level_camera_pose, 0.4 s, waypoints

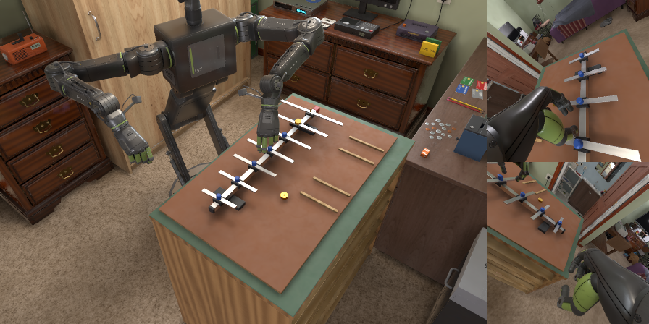R -369 913 952, 0 100 0, 76 0 -66, 15, tips 18 26 107, 17 68 107, 6 43 74, -10 40 66, -21 39 60. L 49 944 1052, 0 100 1, 15 -1 99, 28, tips 15 -25 124, 23 -68 126, 6 -68 126, -10 -40 66, -21 -39 60. Base. Camera 1926, -2 70 72, 100 3 0
R408728488500600500576500434015t500500500i500500500m500500500r500500500l500500500 L512736513500600501515499599028t500500500i500500500m500500500r500500500l500500500 B500500500

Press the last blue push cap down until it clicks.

Rt500500501r500500499l501500500 L494736491500600500516500599028
